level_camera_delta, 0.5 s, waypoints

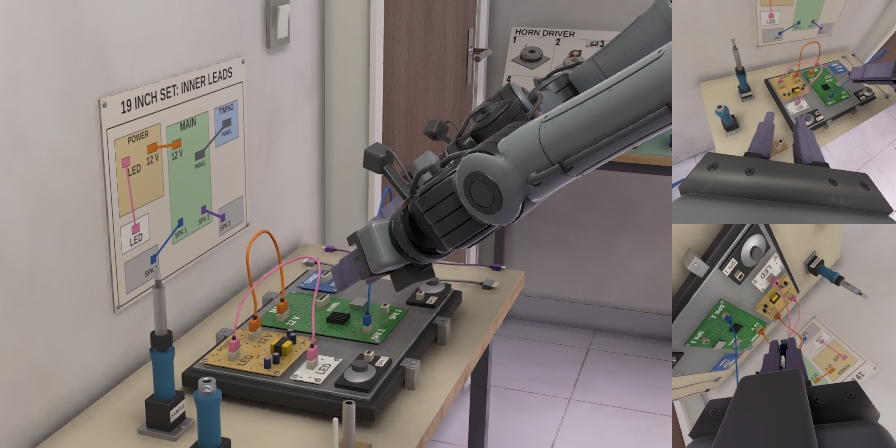R 62 420 1293, -75 66 9, -54 -53 -65, 12. L 23 395 1064, -46 58 67, 83 1 56, 29. Base. Camera 645, 0 30 95, 100 0 0

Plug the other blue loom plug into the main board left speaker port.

R533596478557470478488 L498499488500502501500 B500500500
